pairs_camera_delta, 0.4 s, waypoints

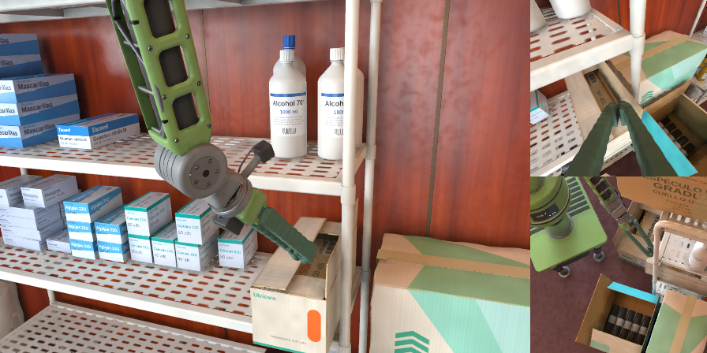R 67 136 792, 52 48 70, 72 19 -67, 0. Camera 1361, -4 -95 -30

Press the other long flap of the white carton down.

position x=+64 y=+8 z=-46 rotation rx=-0.4 ry=+6.5 rz=+2.5
